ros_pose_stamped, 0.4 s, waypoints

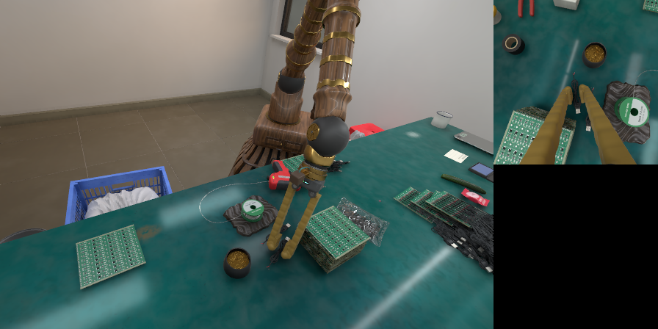R 971 88 27, 32 -12 -94, -36 -93 0, 19. Camera 1416 29 594, -80 -12 -59, -22 97 11
pose: {position: {x: 0.9714, y: 0.0883, z: 0.0268}, orientation: {x: 0.968, y: -0.179, z: 0.172, w: 0.033}}
gripper: {position: 0.0189}

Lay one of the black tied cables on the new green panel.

pose: {position: {x: 0.9746, y: 0.0753, z: 0.0818}, orientation: {x: 0.964, y: -0.199, z: 0.172, w: 0.036}}
gripper: {position: 0.0174}
